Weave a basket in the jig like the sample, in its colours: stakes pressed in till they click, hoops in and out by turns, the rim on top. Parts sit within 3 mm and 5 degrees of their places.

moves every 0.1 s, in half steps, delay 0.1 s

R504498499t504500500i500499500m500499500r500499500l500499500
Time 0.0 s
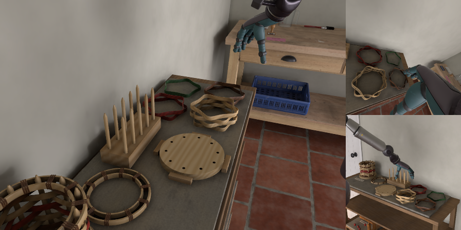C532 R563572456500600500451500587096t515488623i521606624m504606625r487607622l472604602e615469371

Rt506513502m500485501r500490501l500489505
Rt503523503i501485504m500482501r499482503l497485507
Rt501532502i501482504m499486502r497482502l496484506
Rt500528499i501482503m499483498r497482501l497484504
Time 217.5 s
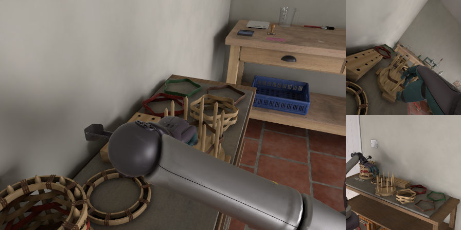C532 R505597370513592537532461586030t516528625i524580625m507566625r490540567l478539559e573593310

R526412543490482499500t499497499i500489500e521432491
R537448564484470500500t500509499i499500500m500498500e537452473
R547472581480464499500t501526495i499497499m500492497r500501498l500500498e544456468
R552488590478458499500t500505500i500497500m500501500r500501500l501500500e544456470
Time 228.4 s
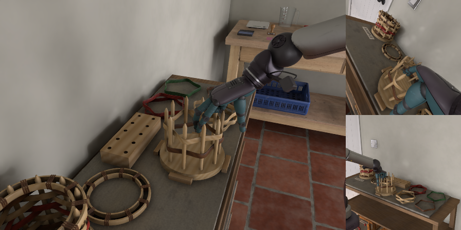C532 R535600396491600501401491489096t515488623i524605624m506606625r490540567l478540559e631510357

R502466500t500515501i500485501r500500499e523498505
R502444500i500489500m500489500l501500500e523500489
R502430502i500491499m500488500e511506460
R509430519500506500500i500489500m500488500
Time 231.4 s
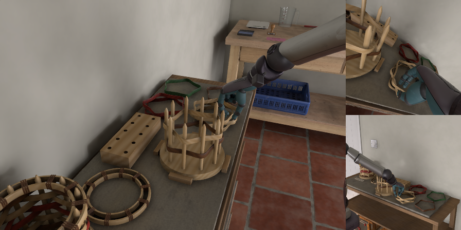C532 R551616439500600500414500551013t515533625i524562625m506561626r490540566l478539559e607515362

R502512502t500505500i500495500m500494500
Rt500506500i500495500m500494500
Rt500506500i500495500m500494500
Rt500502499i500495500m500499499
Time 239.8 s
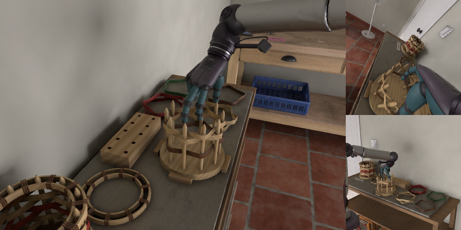C532 R525592403499600499435498424096t504483620i521580625m504618623r490543556l478542551e598520363

R479500479e485508490
hold
hold
hold
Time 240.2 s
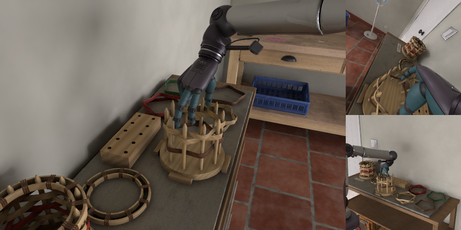C532 R521592400499600499438499422096t504483620i521580625m504618623r490543556l478542551e595521362

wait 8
R504500503495500495500
R507500507491500491500
R507504507491500491500
R504508503
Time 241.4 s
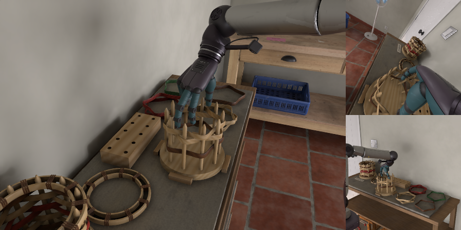C532 R521592400501600497438498422096t504483620i521580625m504618623r490543556l478542551e593522363

R504512499
R502514500
R502514502
R502514502
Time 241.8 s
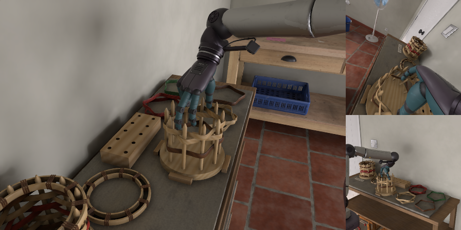C532 R522594400503600494437498422096t504483620i521580625m504619623r490543556l478542551e592523364

R502514500m500499501
R504516499m500498501
R502520500t501500500m500497502
R502524500t503500500m500495503
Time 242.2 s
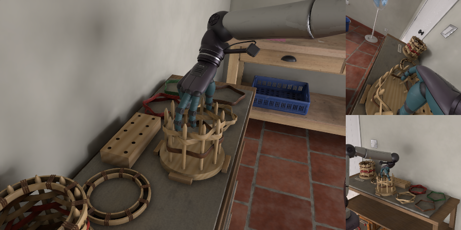C532 R522596400502600493437496422096t503483620i521580625m504620622r490543556l478542551e592523364

R502498500502500498500t506500501m500494504
Rt509500501m500492505
Rt507500501m500490504
Rt501500500
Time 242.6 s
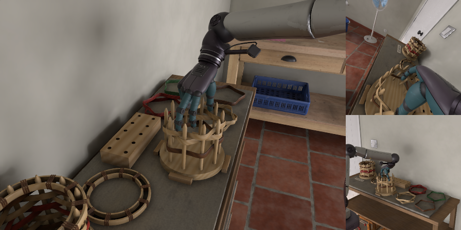C532 R522596400501600492437495422096t509482620i521580625m504618625r490543556l478542551e592523365

Rt494500500m501496500
Rt493500499m501500498
R504502499503500496500t495500499m501503496
R502496500m501504496
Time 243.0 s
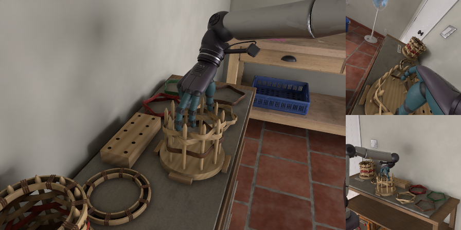C532 R522595400502600493437495422096t507483620i521580625m504617624r490543556l478542551e592523365

R507492505504504497500t499500500m501504497
R520490528502516500500m500502500
R535492552500530500500m499499502
R543494569500540500500m499497503e521486505
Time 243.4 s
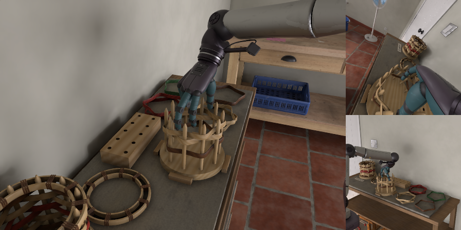C532 R523595402503600495433498426096t504483620i521580625m505621621r490543556l478542551e594522365

R546498573500542500500e521488503
R546496573500544500500e521488503
R546496573500544502500e521488505
R548496572502544502500
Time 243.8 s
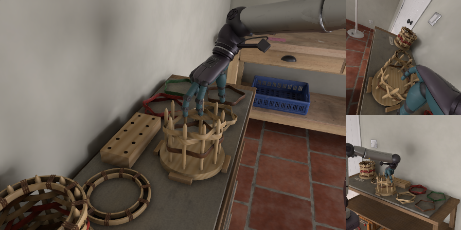C532 R530594413502600494419498442096t504483620i521580625m504618623r490543556l478542551e597520365

R548496570502542500500
R548498570500542500500
R546496573500544500500i500501500
R546498573500544500500e507496505
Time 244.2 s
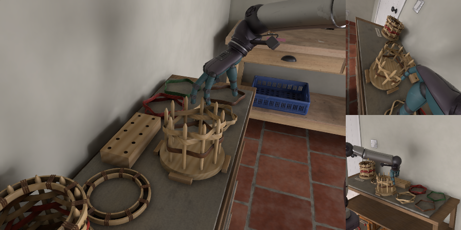C532 R538594427499600494405497468096t504483620i521580625m504618623r490543556l478542551e601518367

R546496571502544500500e504498501
R546496571502542500500e502500502
R546496571502542502500e501500504
R548496570500544502500
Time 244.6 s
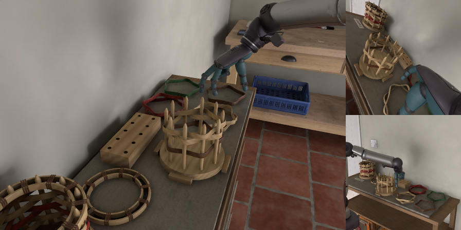C532 R545593438498600495401498490096t504483620i521581625m504618623r490543556l478542551e601517368

R548496570500544502500
R546496571500544500500
R546498571502542500500e487508510
R546498571502542500500e481510511
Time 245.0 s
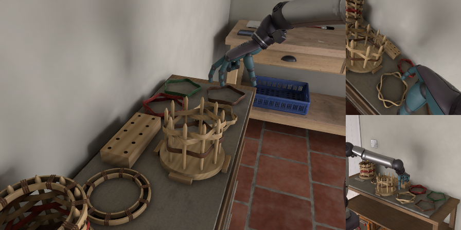C532 R554593451496600495402497519096t504483620i521581625m504618623r490543556l478542551e601518370

R548496570502544500500e479510511
R548496570500544500500e480510513
R548496570500544500500e478512517
R546496571500542502500e476516519
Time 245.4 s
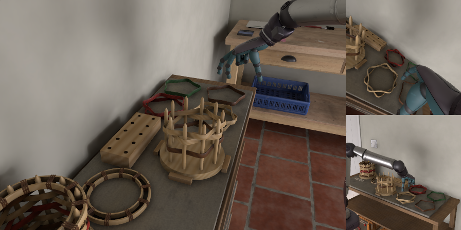C532 R560592462495600497409497541096t504483620i521581625m504618623r490543556l478542551e598519371

R546496571502542502500e474518520
R546496571502544500500e471520522
R546496571502544500500e469520524
R545498569500544500500e467522527
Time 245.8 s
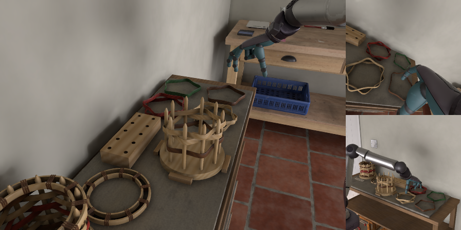C532 R568592474494600498422496563096t504483620i521581625m504618623r490543556l478542551e594522375

R546496571502544502500e468526531
R545496569500544502500e468530532
R545496569502542500500e466532535
R546496571502542500500e467534539
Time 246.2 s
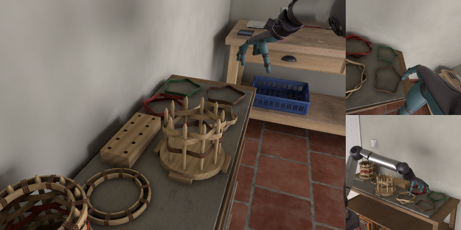C532 R576592486493600500441496581096t504483620i521581625m504618623r490543556l478542551e588526380

R546498571502542500500e467536543
R545498569500544500500e470540544
R545498569500544500500e470542548
R545496569500544500500e472544550
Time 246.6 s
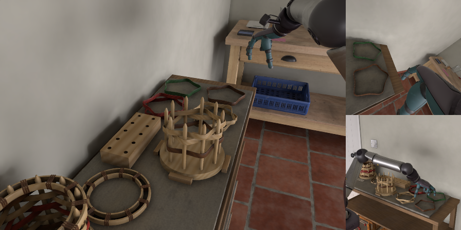C532 R584591500494600502467496594096t504483620i521581625m504618623r490543556l478542551e582534389

R546496571502544502500e475546554
R546496571502544502500e477550557
R545498569502542500500e482552561
R545498569500542500500e486554562
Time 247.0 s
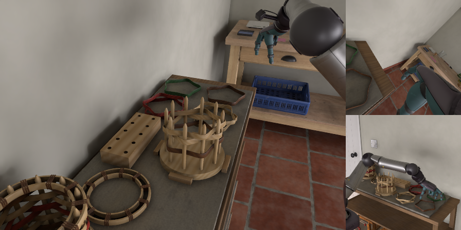C532 R591591511494600504489495599096t504483620i521581625m504618623r490543556l478542551e578540396

R545498569500542500500e493556566
R545496569502544502500
R545496569502544500500
R545496569502544500500
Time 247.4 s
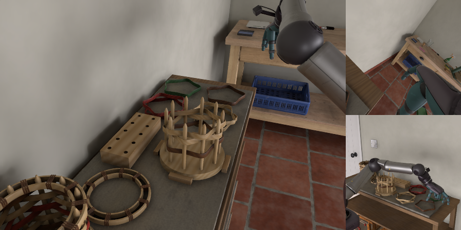C532 R599590523495600505515495599096t504483620i521581625m504618623r490543556l478542551e577549408

R545496569500544500500
R545496569500544502500
R540498561500538502500
R528498541502526500500
